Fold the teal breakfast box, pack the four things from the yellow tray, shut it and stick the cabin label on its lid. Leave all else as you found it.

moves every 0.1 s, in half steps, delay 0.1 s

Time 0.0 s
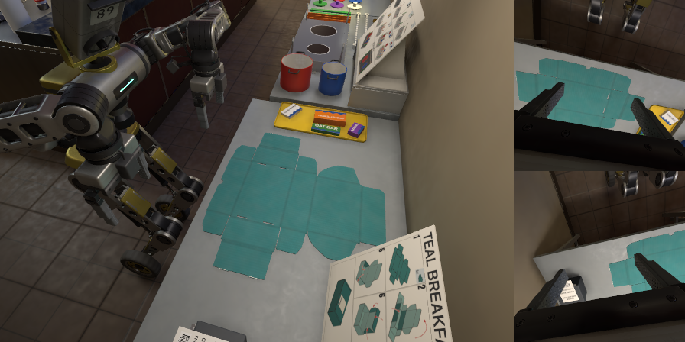C550 R436623336500600500527500596110e366582331 L470629415500600500527500596110e468591485

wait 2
L497502499499498503500
L494504496497496508500
L490506496495492513500
L484508493494488518500e504506509
L482508492492484523500e505506511
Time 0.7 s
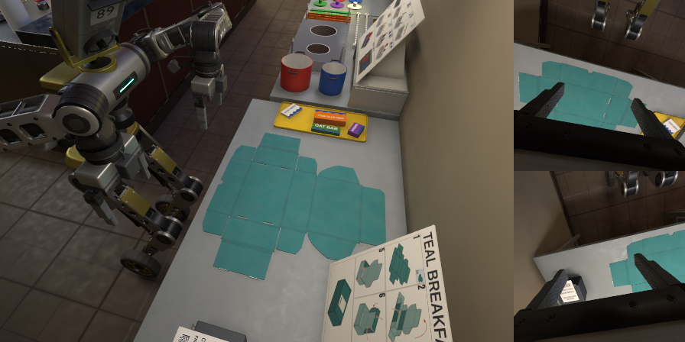C550 R437623336500600500527500596110e366582331 L468630414493600497522504597110e469593486

L478506489490480528500e508512514
L473506487490476534500e511518511
L470504484490474539500e512520513
L471498482490470543500e511522517
L470492480490464549500e513526521
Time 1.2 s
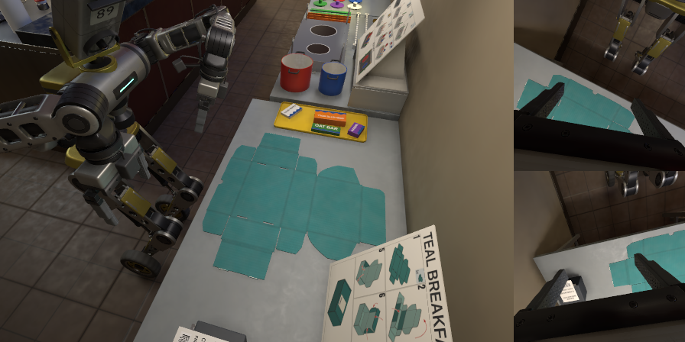C550 R436623336500600500527500596110e366582331 L461631411466593484498516599110e471596489

L473484476492460555500e513528521
L479474474493458561500e512528523
L487464473495454567500e512532525
L499456470498450574500e511534528
L512446467499448578500e510532529
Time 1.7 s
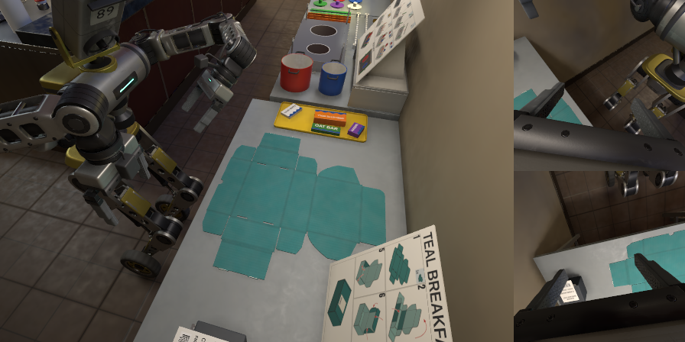C550 R437623336500600500527500596110e366582331 L456623403431556455447504585110e474605496

L528438463502446584500e509532527
L546430460503444587500e506526526
L568426455505442591500e504520524
L582428451503442587500e501508519
L585434450504444578500e499498513
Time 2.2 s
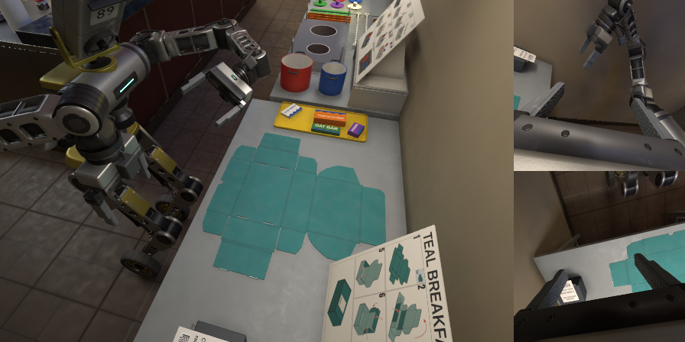C550 R437623336500600500527500596110e366582331 L468607393437507422429453553110e476610502

L582444451506446567500e497486508
L576452454507448555500e494472502
L569460457508448546500e493466499
L560468462510450539500
L557480470513450536500
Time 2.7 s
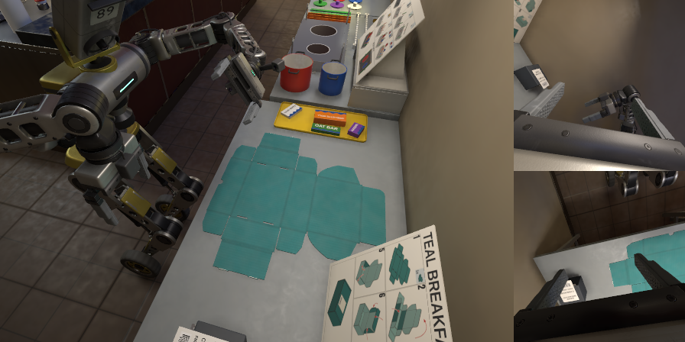C550 R437623336500600500527500596110e366582331 L491593380488490401451414514110e474604503

L556488479512450534500
L555496491513448531500
L554504504514448529500
L552512516514446529500e482458492
L550518527514446529500
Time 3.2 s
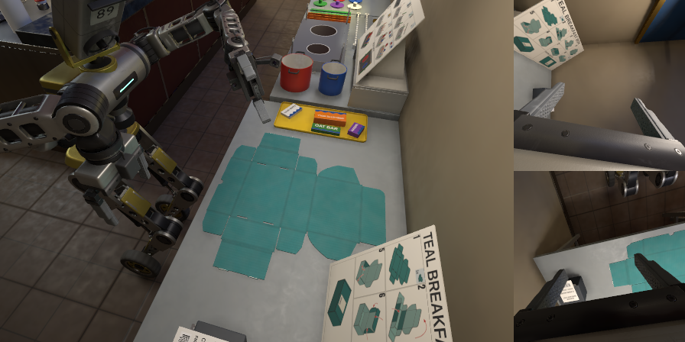C550 R436623336500600500527500596110e366582331 L504592378532503405476404489110e471594501

L546524538513446527500
L544526549512444525500
L539532558513444527500
L535536564514446529500
L529544566515448531500
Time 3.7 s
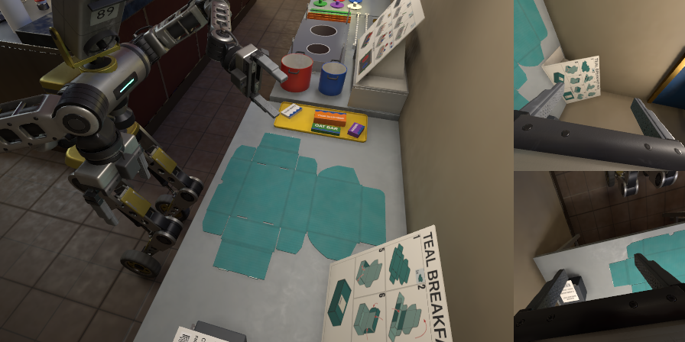C550 R437623336500600500527500596110e366582331 L515600391570527433511404474110e466585499

L524556564515450537500e499500483
L513570557515454548500e511520478
L501586545513462557500e518534475
L488592529511474563500e522544474
L476590514507484564500e522550476
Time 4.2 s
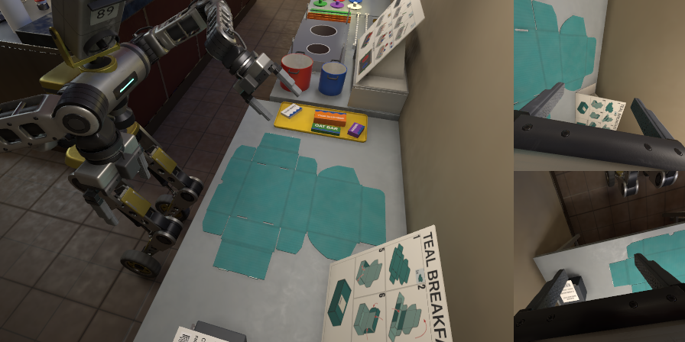C550 R437623336500600500527500596110e366582331 L518618405570565469560424476110e467587494

L468584507504492563500e521554478
L463576500502498562500e518554480
L462564496497502557500e516552481
L463552494497504551500
L465542495496504543500
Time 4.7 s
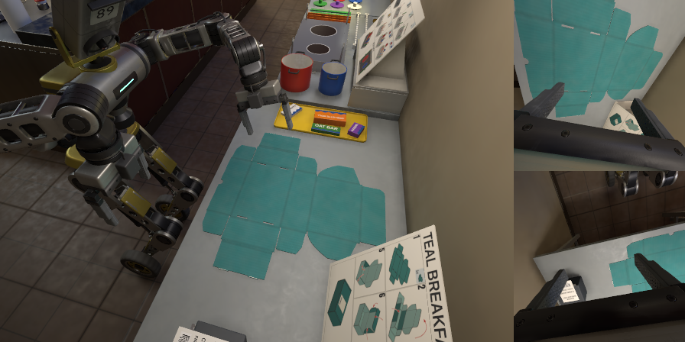C550 R437623336500600500527500596110e366582331 L509638406525593472592469478110e472601488

L468532496494504537500
L473524498494504533500
L480518498495504526500
L483514496497504519500
L490508497498502512500
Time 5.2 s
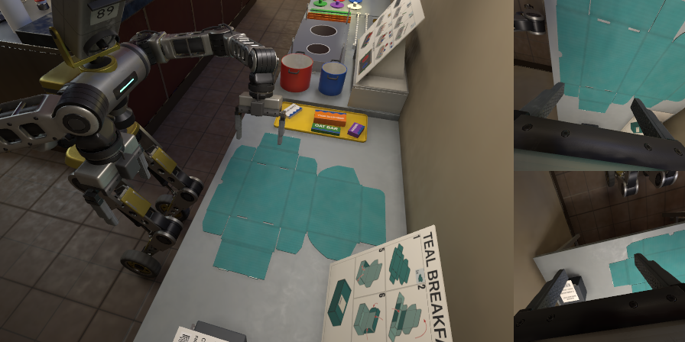C550 R437623336500600500527500596110e366582331 L502645405495594467597497475110e474609486

L496504500
hold
hold
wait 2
R502502504504502498500
R504504509507506495500
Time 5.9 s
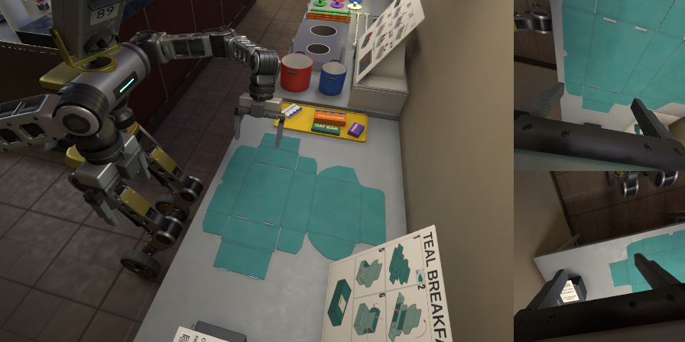C550 R437623336500600500527500596110e366582331 L501646405491594467597500474110e474611486

R506506515512510493500
R506506521520514490500e488510496
R511506528525518488500e483512496
R515506537531522485500e482518492
R518502544539528484500e478524489
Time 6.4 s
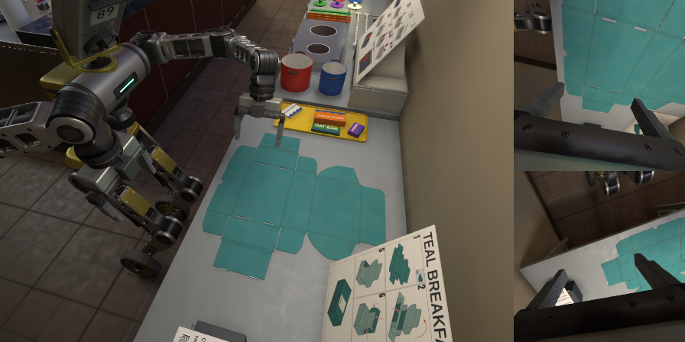C550 R438624341508599514536484592110e363585330 L501646405491594467597500474110e474611486

R520496550545532484500e478530488
R525488555552534485500e477536486
R529478560562538488500e479540485
R531466561572542490500e477546486
R534454562578542496500e481548486
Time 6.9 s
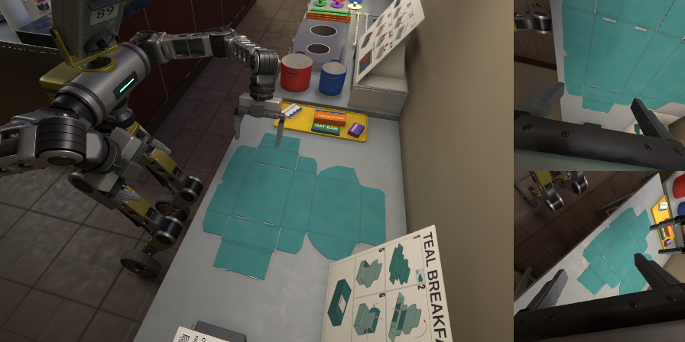C550 R445621357533578553557439554110e356595326 L501646405491594467597500474110e474611486

R536440557588542503500e487556484
R535426548597540510500e489558485
R533416538604536516500e494564485
R535410527612530526500e505566485
R536410513620524535500e514570486
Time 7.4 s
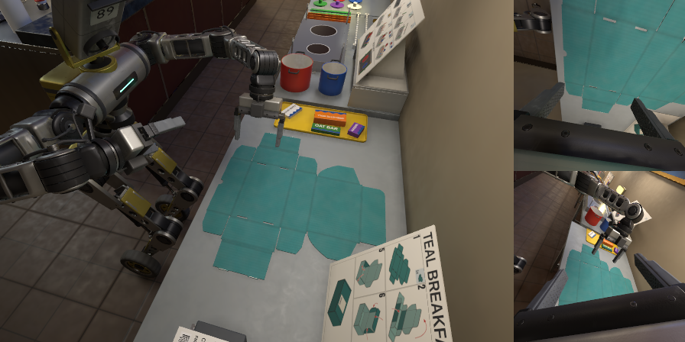C550 R454605369554527580568430477110e354607323 L501646405491594467597500474110e474611486

R539418499624514544500e518570491
R542430492628504554500e528570489
R549450487630494564500e537566491
R553470493631482572500e550562495
R562496509628472580500e557556496
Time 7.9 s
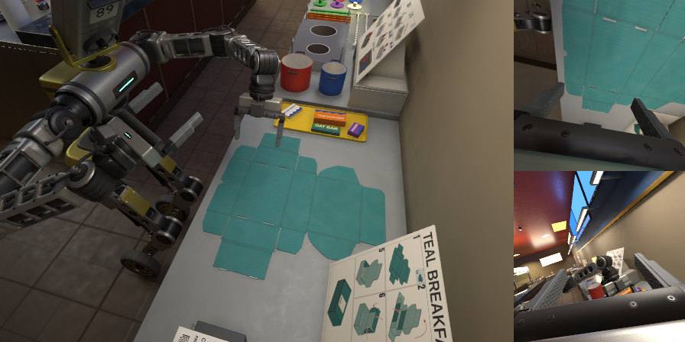C550 R464585369567465566575526439110e360625320 L501646405491594467597500474110e474610486

R567522531617466586500
R564542556603464588500
R556558579585466586500
R546568596563470585500
R532572604538476577500e581514514
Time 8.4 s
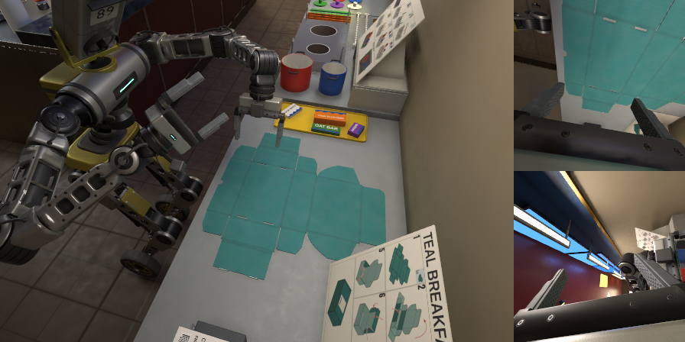C550 R481591381581467548523594525110e379638321 L501646405491594467597500474110e474611486

R517570601516482567500e582510521
R507566592499488555500e579504524
R500560580481492544500e575496525
R495556567471496536500e575492530
R494548554464498528500e575488534
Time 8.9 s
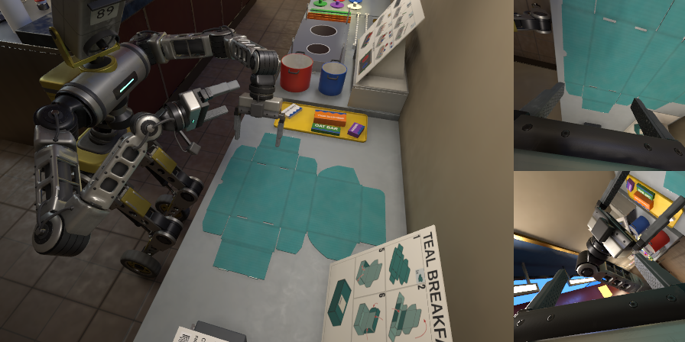C550 R485609406581509558464586537110e400640326 L501646405491594467597500474110e474611486

R490542543460500523500e572486538
R486538534456500520500e565480536
R480536525456500518500e558476537
R475534519456500520500e558474541
R469538515458500524500e551466540
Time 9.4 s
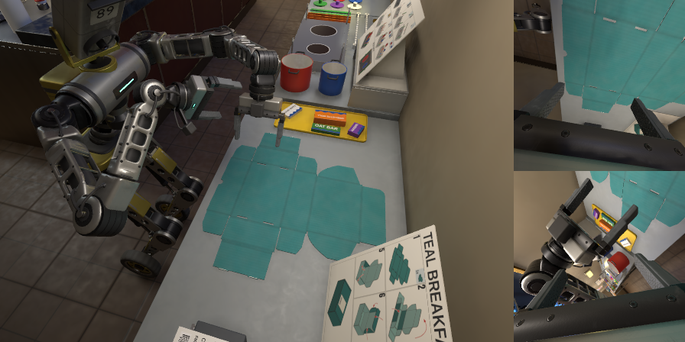C550 R481621418574549546445583501110e421634338 L501646405491594467597500474110e474611486

R460542508458502530500e545458536
R445552497460508540500e536450529
R433562484468516550500e522444517
R433558473477524550500e506448504 Le500502500
R437550467487528547500e495454498
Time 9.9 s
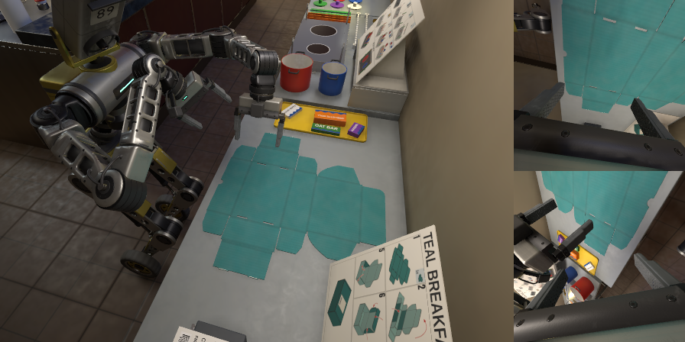C550 R469633419556580522422559481110e428624344 L501646405491594467597500474110e474611486

R441540468492528544500e490466491
R445532471497530540500e485468489
R451526475497530536500e487476488
R456520477498528531500e484476487
R462516481498526527500e487482488
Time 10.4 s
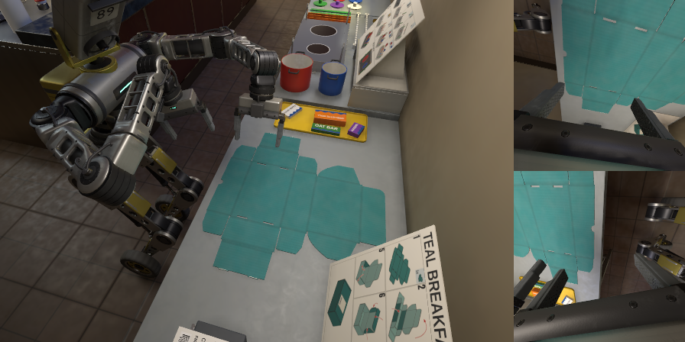C550 R452644410521598504402521504110e425613341 L501646405491594467597500474110e474611486

R465512484499524524500e487486490
R471508486499520520500e487486490
R476504488500516515500e491492495
R482504492498512512500e494492496
R488502496499510509500
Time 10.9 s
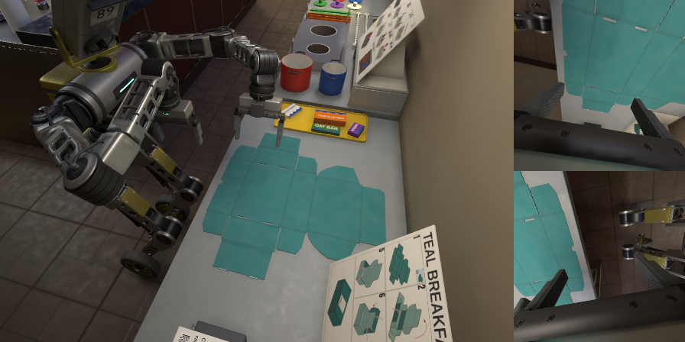C550 R444647406503600500403503523110e422610339 L501646405491594467597500474110e474611486

R495500498
hold
hold
hold
B501500495
B505500481
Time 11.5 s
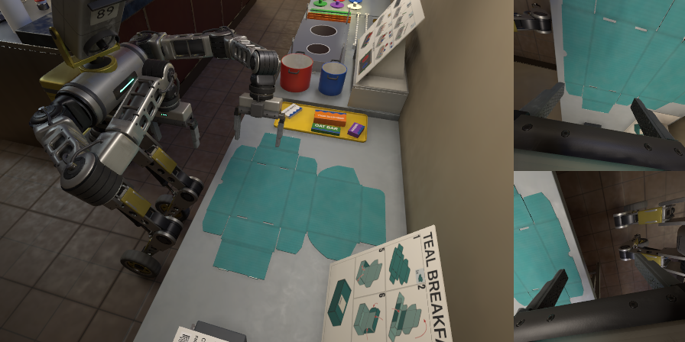C550 R443647405500600500403500526110e422610339 L501646405491594467597500474110e474611486

R499500498 L499500498 B510500463
B513499448
L500500496 B515499439
R497500499 L498500496500502500500 B516499436
B516499440
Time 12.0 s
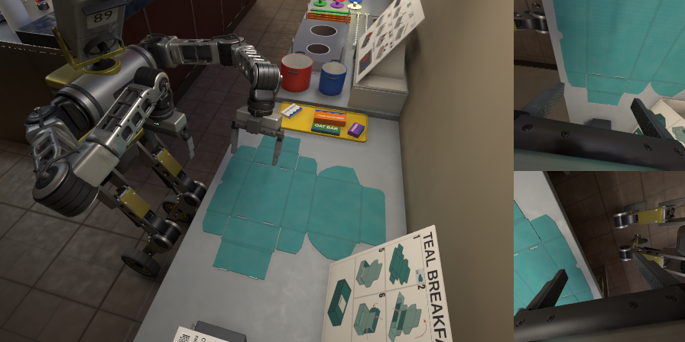C550 R441647394500600500408500540110e410610331 L498646385487594469592500461110e483611469

B513499450
L501500502 B509500465
R501500502 B504500484
R502500504 L502498506500498500500 B502500504
B505500524
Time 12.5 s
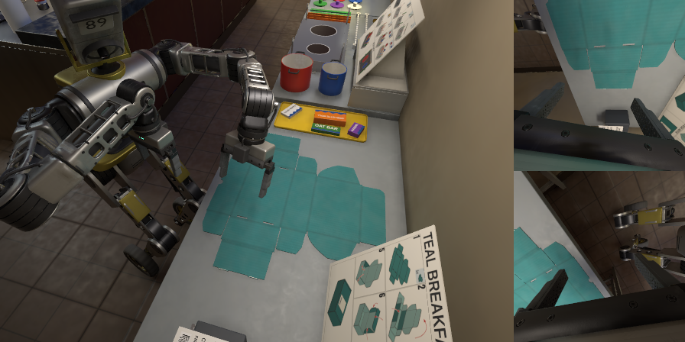C550 R436647382500600500416500554110e396610325 L491646364482594471584500446110e490611449

B510501541
R504500500 L504502500 B514501555
B516501562
L501500502 B516501563
B515501558
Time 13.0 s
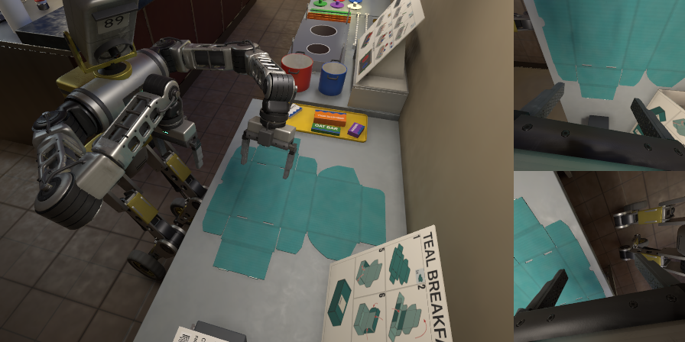C550 R451647389500600500408500540110e420610326 L508646380487594469592500460110e493611464

B512500548
B508500532
hold
R497500499 L497500497
hold
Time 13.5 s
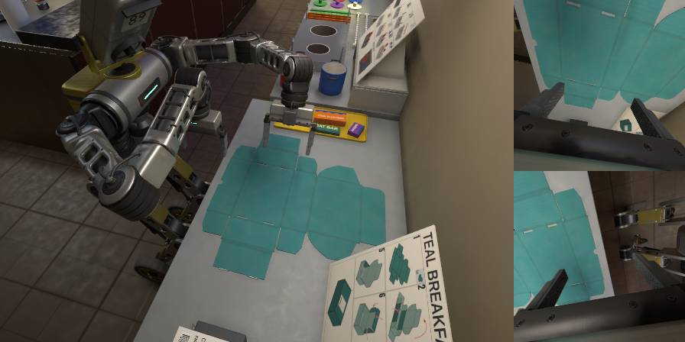C550 R463647397500600500403500526110e442610330 L521646396491594467597500474110e494611477

L499500498
hold
hold
hold
R500538500500500500460 L500534500500500500480
R500578500500500500460 L500570500
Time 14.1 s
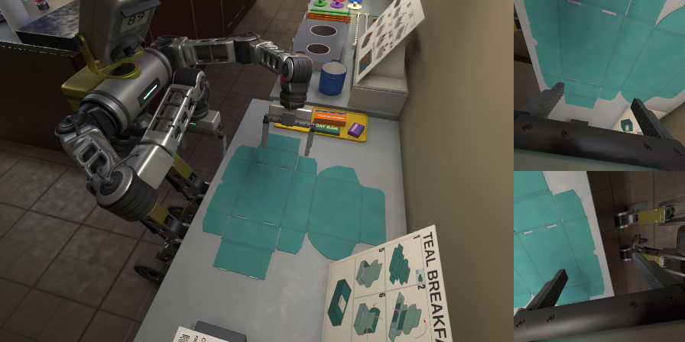C550 R463647397500600500403500526110e442610330 L521646396491594467597500474110e494611476

R500594500500500500460 L503586501
R501592502500500500460 L501582502
R501592502500500500460 L499582503
R500590500500500500460 L500584500e500538506
R500578500 L502584499e499536503
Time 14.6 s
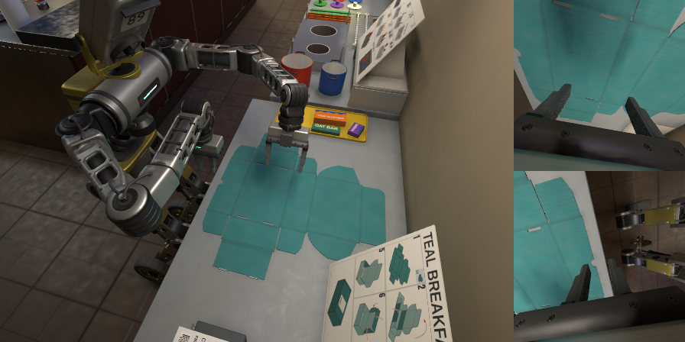C550 R463673397500600500403500526030e441625328 L521669396491594467597500474090e496624479

R500564500 L501580502e498536505
R500552500 L501572502
R500542500 L501560502
R500524500 L500542500
L500530500
